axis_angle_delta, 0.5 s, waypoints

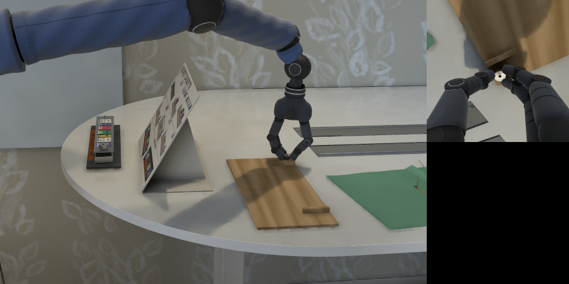R 1008 -155 1086, -3 3 -100, -69 73 4, 13, tips 0 -17 176, 15 17 177, -15 19 178. Base. Camera 26 -1664 1728, 41 85 -32, 90 -43 2

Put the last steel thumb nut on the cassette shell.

position: -3.1 3.3 8.9; rotation: -0.01 -0.68 0.73 18.9; gripper: 0.0; thumb: 0.0 0.6 -0.2; index: 0.0 -0.4 -0.1; middle: 0.0 -0.7 -0.2
